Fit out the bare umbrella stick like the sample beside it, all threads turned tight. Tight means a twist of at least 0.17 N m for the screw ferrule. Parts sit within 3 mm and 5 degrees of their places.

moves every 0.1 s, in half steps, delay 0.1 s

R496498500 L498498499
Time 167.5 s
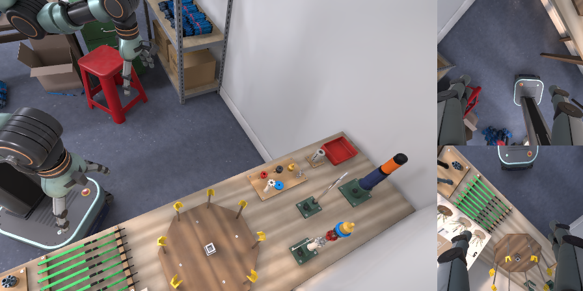C556 R430640310500600500529500596126t500425646i512574647m488574647e351591321 L443637412500600500471500404126t500575645i512426647m488426647e370605432

R498504499 L496504498
R498518499e504514497 L496516498e503516499
R496532498e504532497 L496532500e503534499
R496540500e503544499 L497538501e505544498
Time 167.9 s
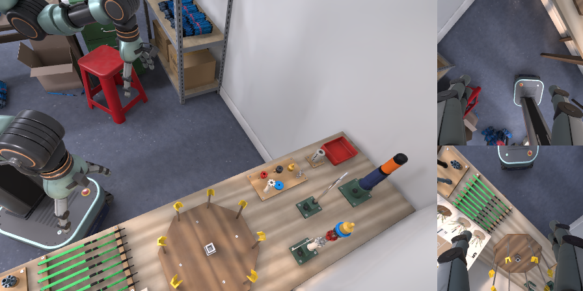C556 R430643310500600500529500596126t500425646i512574647m488574647e351592321 L443640412500600500471500404126t500575645i512426647m488426647e370606432

R498528499e504532497 L498530499e505534498
R497516501e504516497 L498516499e504518497
hold
hold
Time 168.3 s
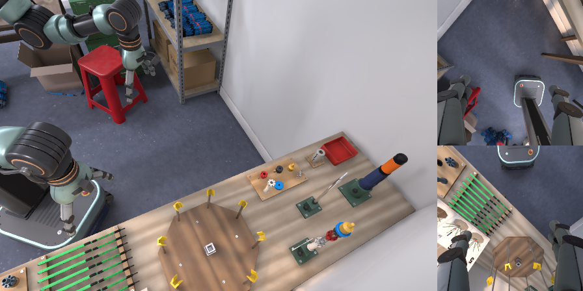C556 R430649310500600500529500596126t500425646i512574647m488574647e351600321 L443646412500600500471500404126t500575645i512426647m488426647e370613432

hold
hold
L486506501498502492500t500497500i500503500m500503500
L468512505495504484500t500489500i500511500m500511500
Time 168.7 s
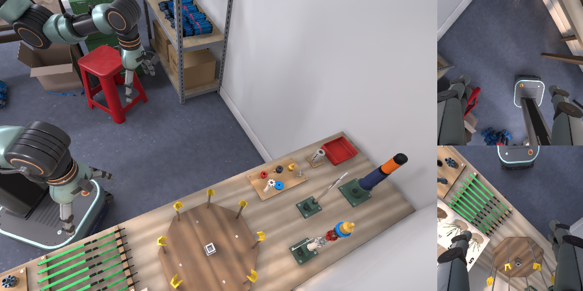C556 R430649310500600500529500596126t500425646i512574647m488574647e351600321 L443646412500600500471500404126t500575645i512426647m488426647e370613432

L437524512493508478500t500488500i500512500m500512500
L414534517493514476500t500489500i500511500m500511500
L398542518491518475500t500492500i500511500m500511500
L398542518489520474500t500494500i500511500m500511500
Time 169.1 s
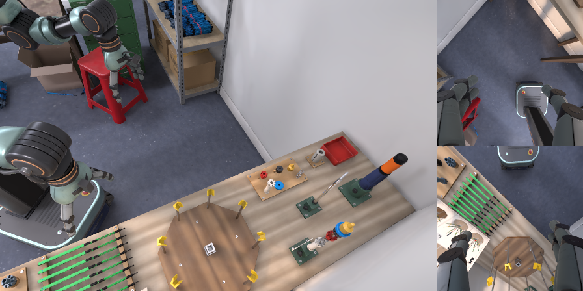C556 R430649310500600500529500596126t500425646i512574647m488574647e351600321 L430652414516599494464500407106t500562646i512439647m488439647e354621440

L400544517487522470500t500495500i500511500m500511500
L405542517484522471500t500494500i500511500m500511500
L405542517483520473500t500493500i500511500m500511500
R498498499 L406540515483518473500t500492500i500511500m500511500
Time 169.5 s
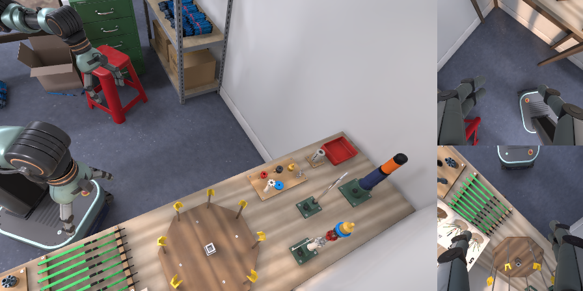C556 R430648310500600500529500596126t500425646i512574647m488574647e352600321 L409661418535591479449500414083t500554646i512454647m488454647e318618467

L407540516484516475500t500492500i500511500m500511500
L418534513486514479500t500491500i500512500m500512500
L439526508491510486500t500491500i500512500m500512500
L463514505495506493500t500491500i500512500m500512500
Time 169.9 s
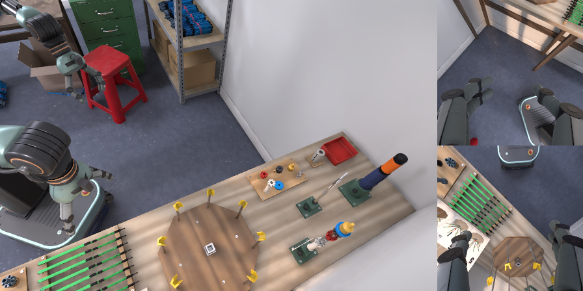C556 R430648310500600500529500596126t500425646i512574647m488574647e352599321 L393668421545583467441500419059t500544646i512467647m488467647e300604482

L484504500t500490500i500506500m500506500
Lt500489500i500506500m500506500
L498498499t500488500
Lt500497499i500504499m500504499
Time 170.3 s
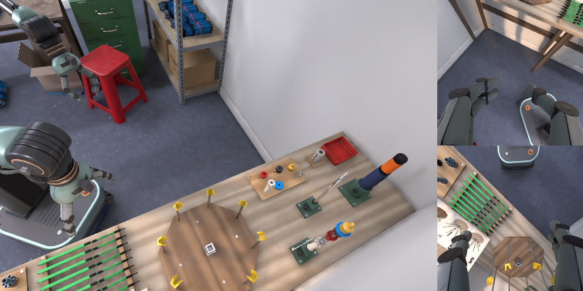C556 R430649310500600500529500596126t500425646i512574647m488574647e352599321 L391669421546582466440500420042t500533646i512475647m488475647e299602483

Lt500489497i500509498m500509498
Lt500496499i500502499m500502499
Lt500489497i500506498m500506498 B502503498
Lt500500501i500496501m500496501 B505507495
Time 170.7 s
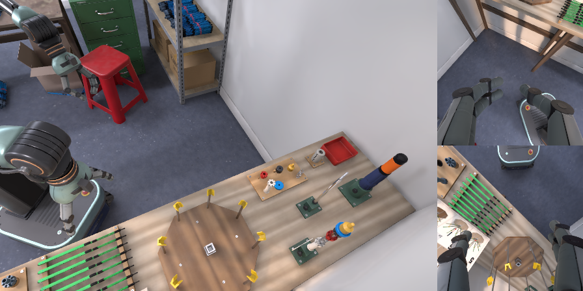C556 R430648310500600500529500596126t500425646i512574647m488574647e352599321 L391669421546582466440500420027t500524644i512480646m488480646e299602483

B508513490
B511519486
B515525482
B519530478
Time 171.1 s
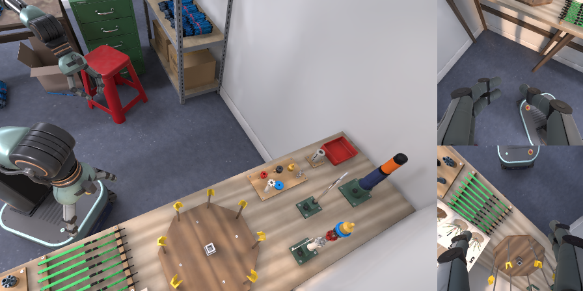C556 R433649310500600500532500595126t500425646i512574647m488574647e354599323 L397669422545582465438500422030t500524645i512477647m488477647e306602487

B523534474
B525538471
B528542469
B531546465
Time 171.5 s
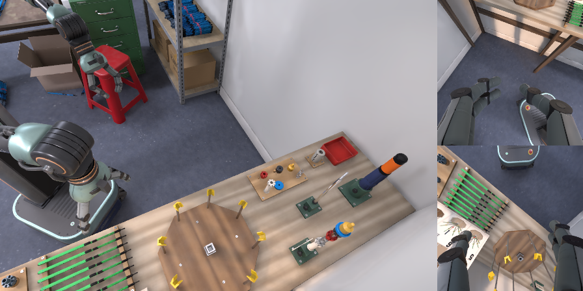C556 R442648310500600500540500592126t500425646i512574647m488574647e365599331 L416669426541582461431500427031t500524645i512477647m488477647e332602498

B533550462
B535553460
B537556458
B540559456
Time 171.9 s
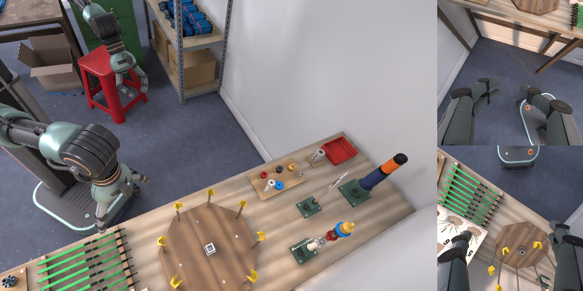C556 R453648310500600500550500587126t500425646i512574647m488574647e380599339 L441669428537582456423500436031t500524645i512477647m488477647e366602509

B541561454
B543563452
B544564451
B544565450
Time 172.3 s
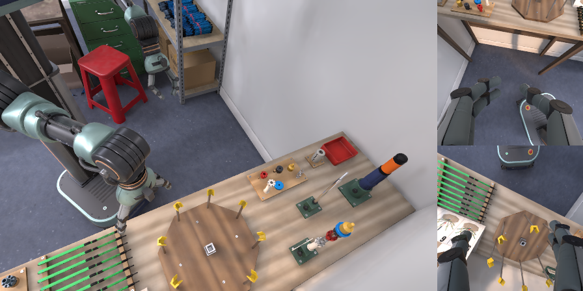C556 R467648308500600500561500579126t500425646i512574647m488574647e398599346 L470669426530582452415500447031t500524645i512477647m488477647e407602517

B543563452
B543564451
B542563452
B543563452
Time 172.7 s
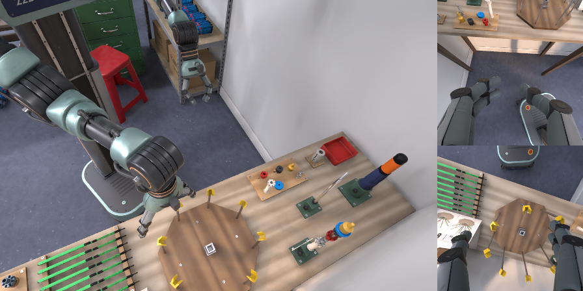C556 R479648305500600500570500571126t500425646i512574647m488574647e412599350 L497669422524582448410500457031t500524645i512477647m488477647e439602519

B542561454
B540559456
B538557457
B536554458
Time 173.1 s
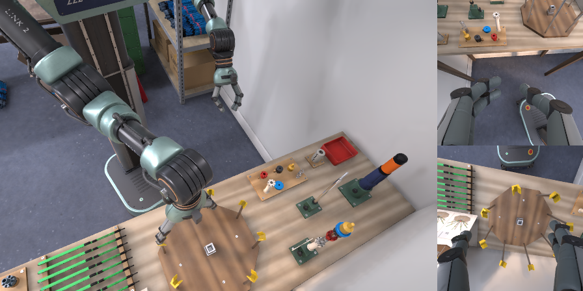C556 R491649299500600500579500561126t500425646i512574647m488574647e431599353 L524669413517582446405500470031t500524645i512477647m488477647e481602517

B533549462
B531546465
B528543468
B525538471
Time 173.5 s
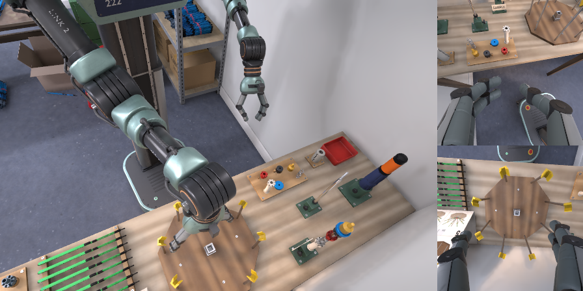C556 R500648293500600500585500552126t500425646i512574647m488574647e447600354 L545669403511582444402500480031t500524645i512477647m488477647e514602511

B522534474
L497498501498500499500 B519529478
B515524483
B512519486
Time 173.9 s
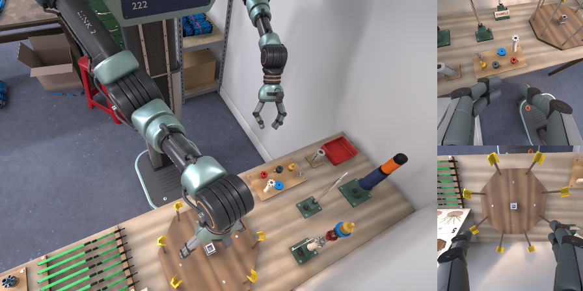C556 R506649289500600500589500546126t500425646i512574647m488574647e458600353 L559669395507582443401500487031t500524645i512477647m488477647e537602504

B508513490
B504507494
hold
hold
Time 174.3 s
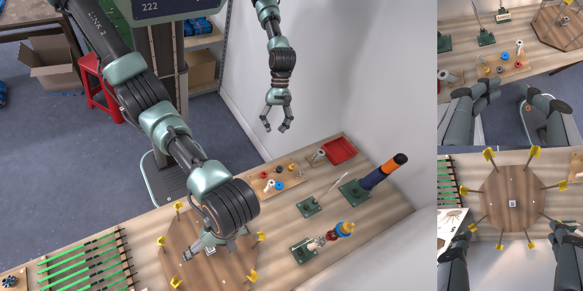C556 R508649287500600500590500544126t500425646i512574647m488574647e462600352 L563669392506582443401500490031t500524645i512477647m488477647e546602501

hold
hold
hold
L499514481491502500500
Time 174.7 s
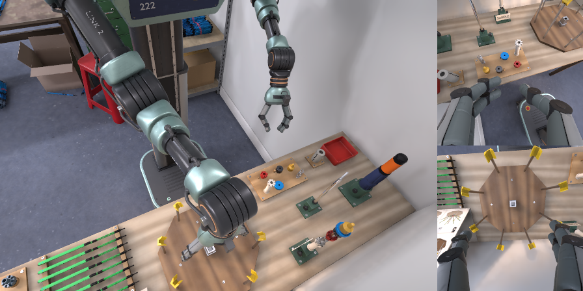C556 R507648287500600500590500544126t500425646i512574647m488574647e462599352 L563669392506582443401500490031t500524645i512477647m488477647e546602501

L495530463481502497500
L491540450472504497500
L490542447466506495500
L492540451465506497500
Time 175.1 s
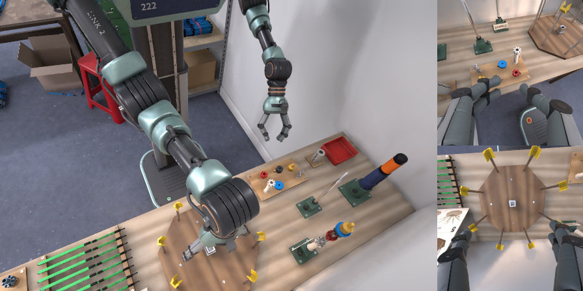C556 R507648287500600500590500544126t500425646i512574647m488574647e462599352 L562676382505571429400500493031t500524645i512477647m488477647e535610495

L496536457467504498500
L497532460470504497500
L496528466474504497500
L495526468476504498500
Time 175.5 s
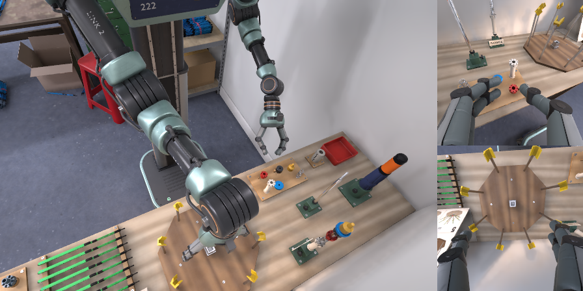C556 R508649287500600500590500544126t500425646i512574647m488574647e462599352 L561683374504555417400500495031t500524645i512477647m488477647e530615489

L496524469479504498500
L495528463479502498500
L496532457476504498500
L496530457479502498500
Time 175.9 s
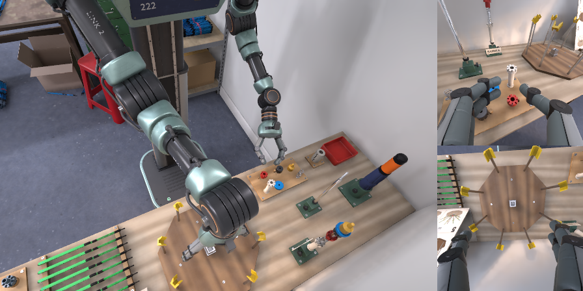C556 R507648287500600500590500544126t500425646i512574647m488574647e462599352 L560690365502540408400500497031t500524645i512477647m488477647e528621477

L498522465488502498500
L498514478496500500500
L498508487
hold
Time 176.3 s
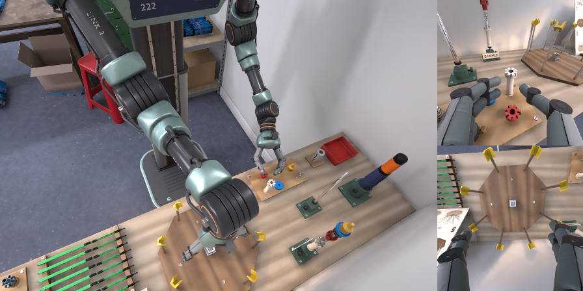C556 R507649287500600500590500544126t500425646i512574647m488574647e462599352 L560693360502534406400500498031t500524645i512477647m488477647e528624470

hold
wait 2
R497498501
hold
hold
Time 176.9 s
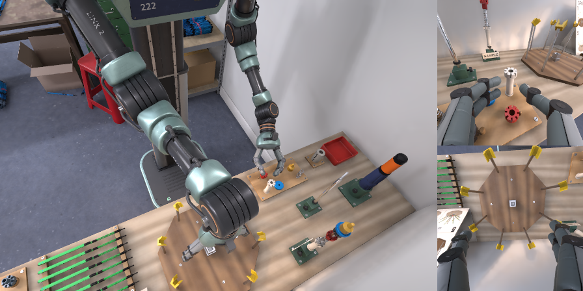C556 R507648287500600500590500544126t500425646i512574647m488574647e462599352 L560693360502535406400500498031t500524645i512477647m488477647e528624469

L496496503
hold
hold
hold
L499510481
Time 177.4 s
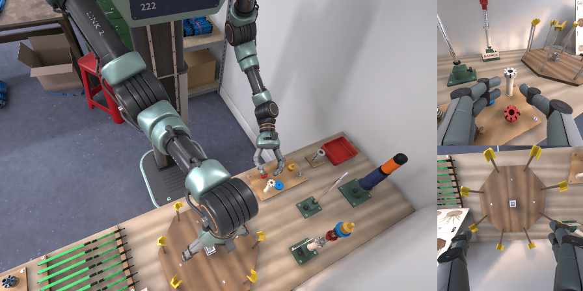C556 R507648287500600500590500544126t500425646i512574647m488574647e462600352 L560693360502535406400500498031t500524645i512477647m488477647e528624469

L500522462498502499500
L500526453t500497499i500503499m500503499
L499526456t500497500i500503500m500503500
L499516472t500496500i500505500m500505500
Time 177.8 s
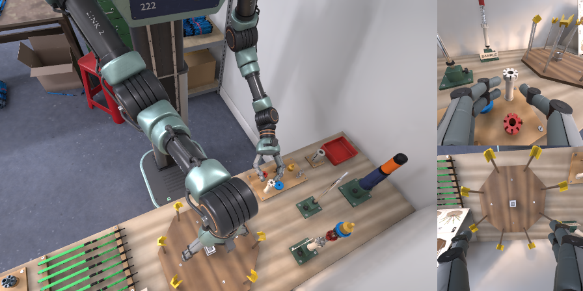C556 R507648287500600500590500544126t500425646i512574647m488574647e462600352 L560697354501534406400500498030t500524645i512477646m488477646e529626461

L499506488t500497501
Lt500496500i500504500m500504500
Lt500496500i500505500m500505500
Lt500495500i500505500m500505500
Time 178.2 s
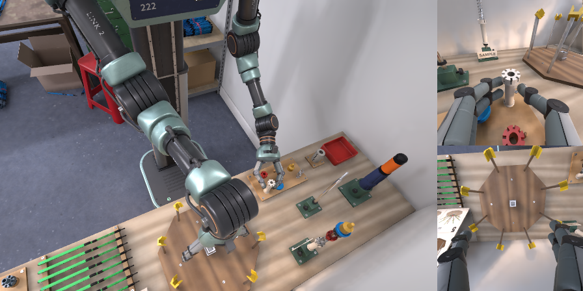C556 R507649287500600500590500544126t500425646i512574647m488574647e462600353 L560699350501534406400500498021t500520645i512482646m488482646e530626456

Lt500495500i500505500m500505500
Lt500495500i500505500m500505500
Lt500498499i500502499m500502499
L497496501t500494497i500505498m500504498
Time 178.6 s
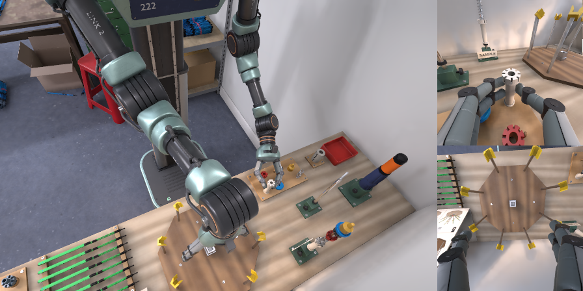C556 R507649287500600500590500544126t500425646i512574647m488574647e462600352 L560699350501534406400500498013t500516646i512486647m488486647e530626456

L497480501t500490496i500507497m500507497
L499456502t500489496i500508497m500508497
L502426501
L504402500i500509497m500509497
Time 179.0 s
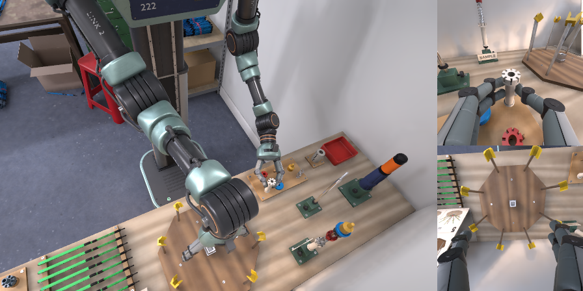C556 R507649287500600500590500544126t500425646i512574647m488574647e462600352 L560694350501534406400500499012t500515645i512486647m488486646e528625462

L511388497
L516384495503498499500
L524384490
L533384488
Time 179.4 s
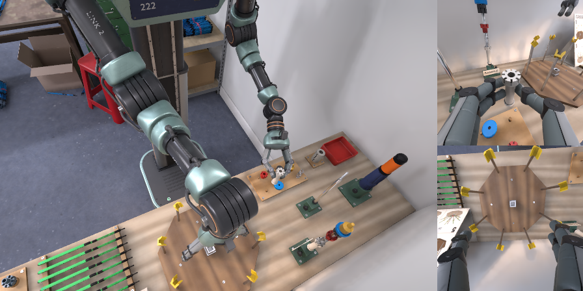C556 R507648287500600500590500544126t500425646i512574647m488574647e462599352 L563671349502535407400501498011t500515645i512487646m488487646e530623471

L540390485502500501500
L548390483
L553398481502500501500
L559402479502500501500
